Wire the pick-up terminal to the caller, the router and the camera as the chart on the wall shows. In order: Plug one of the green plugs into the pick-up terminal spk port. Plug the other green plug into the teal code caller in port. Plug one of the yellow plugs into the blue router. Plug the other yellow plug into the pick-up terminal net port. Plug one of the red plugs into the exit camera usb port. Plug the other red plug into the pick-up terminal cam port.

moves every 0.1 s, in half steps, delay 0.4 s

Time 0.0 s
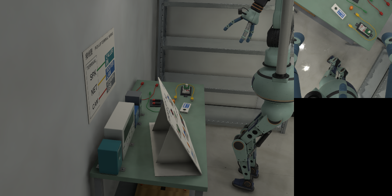C526 R627594630459591506509498600142t500418647i571541647m429541647e701515696

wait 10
B500501501
B500504503
B501508506
B502513508
B502517511
B502521514
B502524517
B502527519
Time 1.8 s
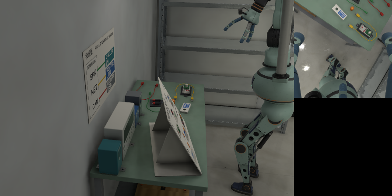C526 R626594628458591505508498600142t500418647i571541647m429541647e699515693

B502530521
B503532522
B503534524
B503536525
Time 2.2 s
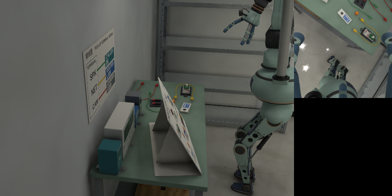C526 R623594617458591503503498600142t500418647i571541647m429541647e693515684

B503537526
B503538526
B503538526
B503537525
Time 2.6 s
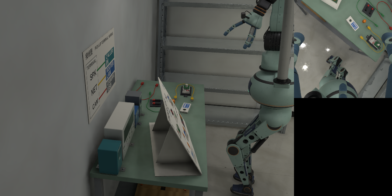C526 R620594599458591500496498600142t500418647i571541647m429541647e685515671

B503537525
B503535524
B503534524
B502532522
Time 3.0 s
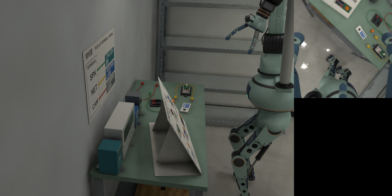C526 R618594579458591497488498599142t500418647i571541647m429541647e677515656

B502529521
B502526518
B502523516
B502520513
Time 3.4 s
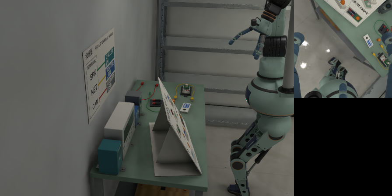C526 R618594560459591494481498598142t500418647i571541647m429541647e671515642

B502516511
B501512508
B501507505
B500503503
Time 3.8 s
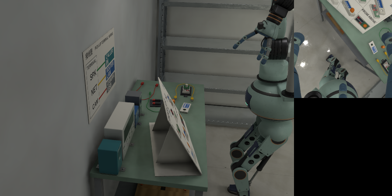C526 R619594547459591492476498597142t500418647i571541647m429541647e668515632

hold
hold
hold
hold
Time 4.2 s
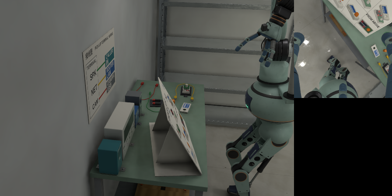C526 R619594541459591491474498596142t500418647i571541647m429541647e666515628

R477504514493502493500t500503500i497498500m503498500
R451508531487506485500t500512500i490494500m510494500
R429510551483508482500i490494500m510494500
R417512561482508480500t500510499i491495499m509495499
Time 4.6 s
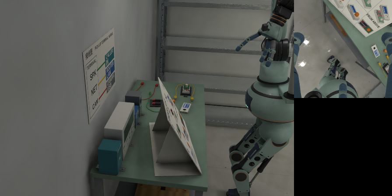C526 R620594541459591491473498596142t500418647i571541647m429541647e667515628

R417514567483506482500t500507499i491495499m509495499
R416516573484504487500t500506500i490495500m510495500
R423516579489500492500t500505500i489494500m511494500
R428518584493498496500t500506500i489494500m511494500
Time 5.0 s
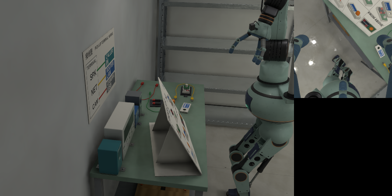C526 R608596549469594483478510597125t500429647i561535647m439535647e671515631

R436518585497496504500t500507500i490494500m510494500
R443518591502492511500t500508500i490494499m510494499
R453520595509488516500t500509501i490494495m510494495
R459522596512486521500t500509500i490494491m510494491
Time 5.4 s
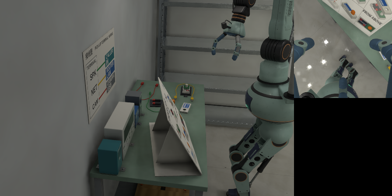C526 R591600565479594473482523596102t500437646i549529647m451529647e673515627

R461526596516482523500t500509500i488493488m512493488
R465528595519480526500t500511496i490494491m510494491
R465530593522478525500t500512492i491494495m509494495
R466534589524478523500t500512489i492495498m508495498
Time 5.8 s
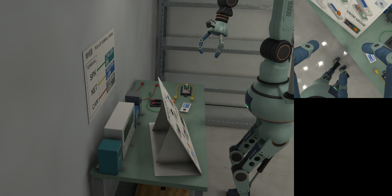C526 R579604584473592473473520594075t500447647i536521644m464521644e674515624

R465538583527478520500t500512489
R462540580528476516500t500510493i495498499m505498499
R461546576526474511500t500507497
R457550575527472507500t500505499
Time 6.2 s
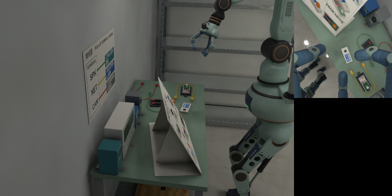C526 R571610605460589479457502590047t500461641i524514633m476514633e672515622

R452552570528472503500t500505500
R448556565527472499500t500505500
R445560563525472495500t500504499i498498499m502498499
R442562558524472492500t500506497i493496496m507496496
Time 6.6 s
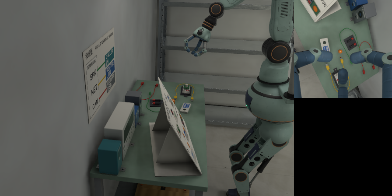C526 R562619622454588487442481579031t500473633i518511632m482511632e661516623

R439566553523470488500t500501499i498498499m502498499
R437568551520470483500t500499501i502501501m498501501
R435568548518472483500
R436568545518472481500i503502502m497502502
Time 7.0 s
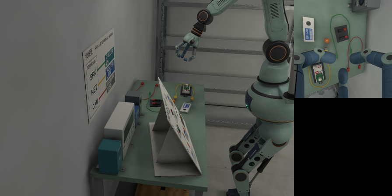C526 R550631637457590494427469561025t500479632i517510632m483510632e641521627

R437570543516472481500
R437570541512472480500
R437574541511474478500
R438576537511474478500
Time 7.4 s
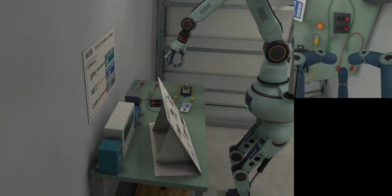C526 R537646648469595498412472538024t500479632i517510632m483510632e620534633

R441578531509476477500
R446574528506478479500
R459566521503484486500
R475548511501492494500
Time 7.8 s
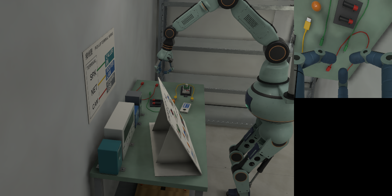C526 R523662657486599502402486517026t500479632i518510633m482510633e600555639

R491524504502496498500
R498506500
hold
hold
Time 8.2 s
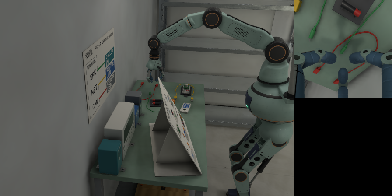C526 R514677662500600504400500502026t500479632i518510633m482510633e589577641

R494520511
R488540522
R484558531
R483566535
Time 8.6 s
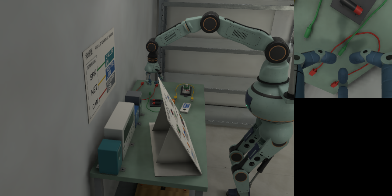C526 R513679663500600505400500501026t500479632i518510633m482510633e589578641

R487564526500502500500
R493552515
R496540507
R497528504
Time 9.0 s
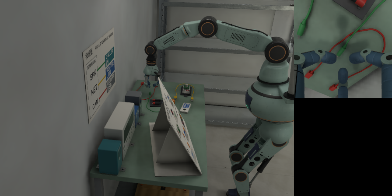C526 R510688668500600505400500501026t500479632i518510633m482510633e586592645

R500514500
hold
hold
hold
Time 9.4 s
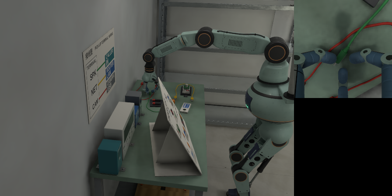C526 R509699671501600505400500502026t500479632i518510633m482510633e585602646

R498502491
R497502483
R498502477
R500500478
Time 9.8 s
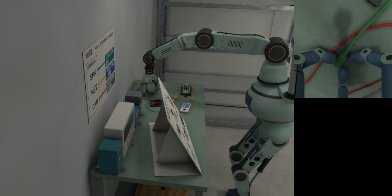C526 R509700671500600505400500502026t500479632i518510633m482510633e585601646

R504500480
R505500487t500500501
hold
R500500498
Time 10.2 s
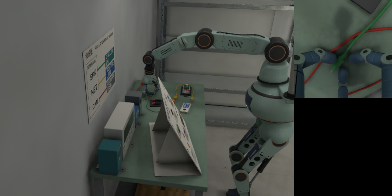C526 R509700667500600505400500502026t500479632i518510633m482510633e584600644

hold
hold
Rt500505500i496497500m504497500
hold
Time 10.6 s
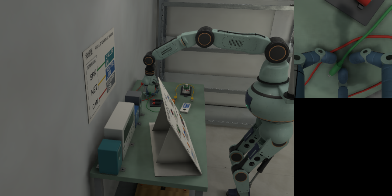C526 R509700665500600505400500502026t500479633i518510633m482510633e584598643

Rt500505500i496497500m504497500
Rt500504500i495498500m505498500
Rt500504500i495498500m505498500
Rt500504500i495498500m505498500
Rt500499500i495497500m500500499
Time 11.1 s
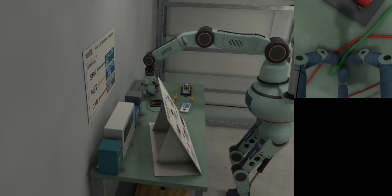C526 R509700665500600505400500502017t500484633i515508633m485508633e584598643

Ri495497500m499500499
Rt500499499i495497500
Ri495497500
Ri495497500
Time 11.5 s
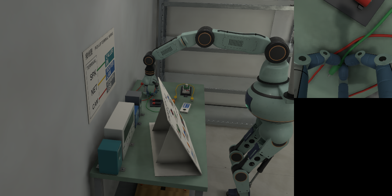C526 R509700665500600505400500502009t500486633i509506633m489507634e584598643

Rt500502499i498499498m502499499
Rt500504498i496497496m505497497
Rt500505498i496497495m505496497
hold
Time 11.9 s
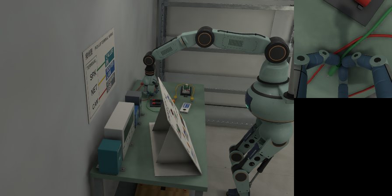C526 R509700665500600505400500502007t500485633i504503634m488507633e584598643

R500496500t500505498i495496495m504497497
R500488500t500505497i494495494m505497496
R500476500t500506497i493495494m506496496
R500466500
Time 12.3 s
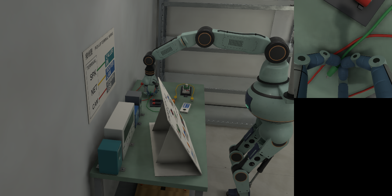C526 R509700665500600505400500502003t500487632i503503632m491506631e584598643

R500456500
R500454500t500503499i496496497m503498499
R500468500
hold
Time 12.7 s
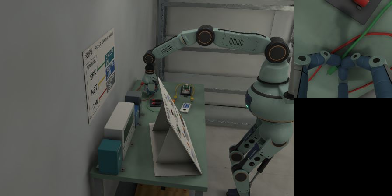C526 R509695665500600505400500502002t500488632i503503632m491505631e585594643

Rt500504498i495496496m503498498
hold
R502496500500498500500
R508472500497494504500
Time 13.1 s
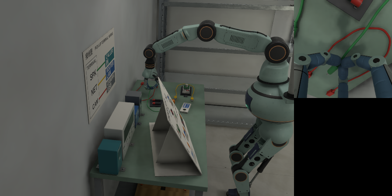C526 R509689665500600505400500502002t500487633i503503633m491505632e586590643

R519446498496490507500
R531422496494482511500
R540412494493474515500
R538406491496470520500
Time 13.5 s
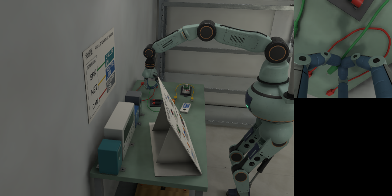C526 R510687665499600505400499500002t500488633i503503633m491505632e587586643

R534410490498470522500
R529410489500470522500
R522412490502472523500
R516410489506472524500
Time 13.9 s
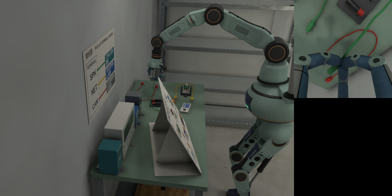C526 R517669663487599500402487483002t500488633i503503633m491505632e597561643

R513414488508474524500
R509414487509474524500
R505412487511476527500
R498414487513478525500
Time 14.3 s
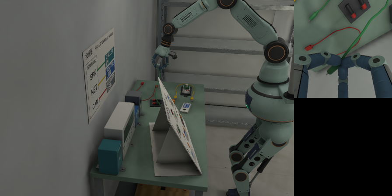C526 R522649661469595496412470462002t500488633i503503633m491505632e611543640

R494416487515480525500
R492430488514484521500
R493450493511488514500
R494472497
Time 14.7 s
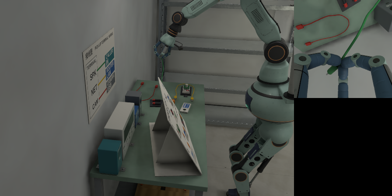C526 R523630658452588497428459444002t500488633i503503633m491505632e624531636

R498492500502498502500
R500500500
hold
hold
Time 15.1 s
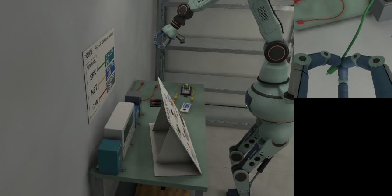C526 R521618656442582499439456434002t500488633i503503633m491505632e630527633

hold
B500504500
B501509500
B502513500
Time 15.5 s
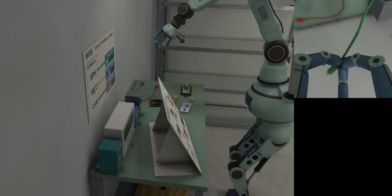C526 R521618656442582499439456434002t500488633i503503633m491505632e631527633

B503517500
B503521500
B503525500
B503528500
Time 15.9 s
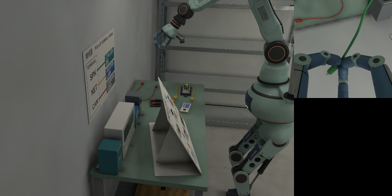C526 R520618653442582499439456434002t500488633i503503633m491505632e630527630

B504531500
B505534500
B505535500
B505536500
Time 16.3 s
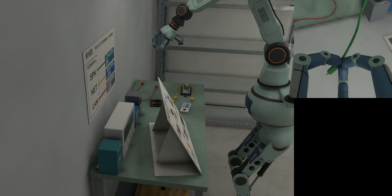C526 R517618643442582499439456434002t500488633i503503633m491505632e627527620

B505537500
B505538499
B505537499
B505537500
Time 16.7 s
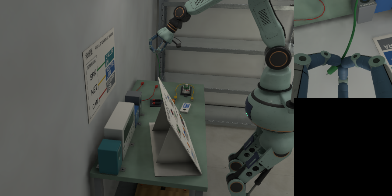C526 R512618628442582499439456434002t500488633i503503633m491505632e622527605

B504536500
B504534500
B504530500
B504528500
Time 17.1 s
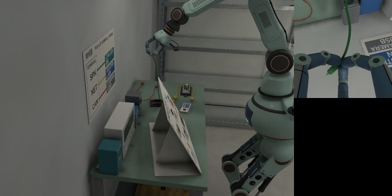C526 R508618613442582499439456434002t500488633i503503633m491505632e617527590

B503525500
B503522500
B503518500
B502514500
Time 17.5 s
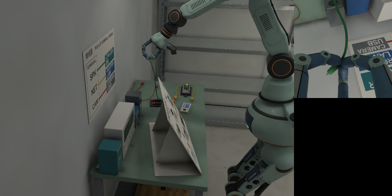C526 R504618600442582499439456434002t500488633i503503633m491505632e613527576

B501509500
B500505500
hold
hold
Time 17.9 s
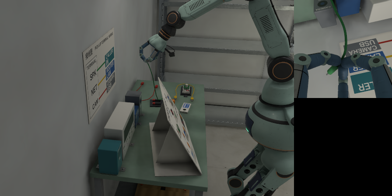C526 R501618591442582499439456434002t500488633i503503633m491505632e611527568

hold
hold
hold
hold
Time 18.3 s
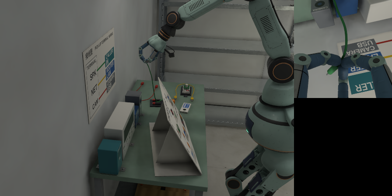C526 R501618590442582499439456434002t500488633i503503633m491505632e611527567

hold
hold
hold
hold
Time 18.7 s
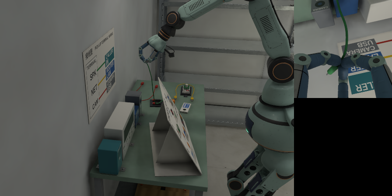C526 R501618590442582499439456434002t500488633i503503633m491505632e610527567

hold
hold
hold
hold
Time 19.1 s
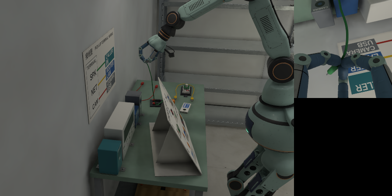C526 R501618590442582499439456434002t500488633i503503633m491505632e610527567

hold
hold
R505480497508494500500
R512456492516488501500
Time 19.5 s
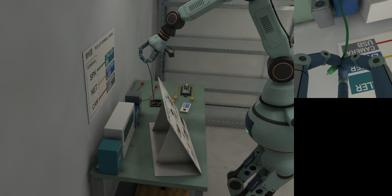C526 R501618590442582499439456434002t500488633i503503633m491505632e610527567

R515438485522482502500
R514434480526478501500
R509432477529476500500
R505434473529476498500
R497444463527476497500
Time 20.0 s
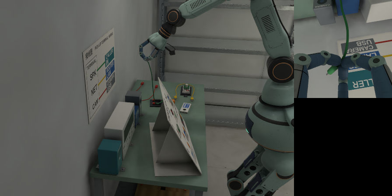C526 R502612589442581502443461427002t500488633i503503633m491505632e616524565

R488454455527476495500
R471474441525476495500
R455494428522476494500
R446516420516476491500
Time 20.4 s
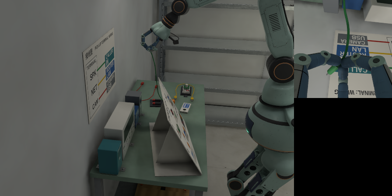C526 R504598584441580509458479412002t500488633i503503633m491505632e622521561

R444534422512478490500
R444548424508480491500
R450556425504482493500
R457562426502482492500
